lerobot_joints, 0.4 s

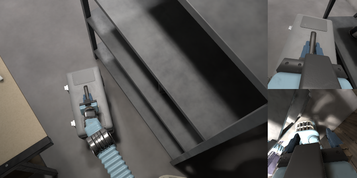R joints -16 13 12 59 -23 116 19, 425 -202 916, 0 0 -100, 0 -100 0, 94. L joints 40 67 -13 76 -27 -33 10, 606 624 271, 76 35 -55, 42 -91 1, 22. Torso joints 209. Camera 163 321 1743, 34 3 -94, 17 -98 3
{"right_j1.pos": -16.2, "right_j2.pos": 12.6, "right_j3.pos": 11.9, "right_j4.pos": 59.0, "right_j5.pos": -22.6, "right_j6.pos": 116.5, "right_j7.pos": 19.3, "right_grip.pos": 100, "left_j1.pos": 39.9, "left_j2.pos": 66.6, "left_j3.pos": -12.5, "left_j4.pos": 75.5, "left_j5.pos": -27.0, "left_j6.pos": -33.3, "left_j7.pos": 10.1, "left_grip.pos": 23, "t1.pos": 208.5}

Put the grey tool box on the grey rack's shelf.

{"right_j1.pos": -13.4, "right_j2.pos": 11.7, "right_j3.pos": 14.8, "right_j4.pos": 61.9, "right_j5.pos": -22.7, "right_j6.pos": 114.7, "right_j7.pos": 20.0, "right_grip.pos": 100, "left_j1.pos": 40.1, "left_j2.pos": 67.4, "left_j3.pos": -12.6, "left_j4.pos": 75.1, "left_j5.pos": -26.7, "left_j6.pos": -34.2, "left_j7.pos": 9.9, "left_grip.pos": 0, "t1.pos": 244.1}
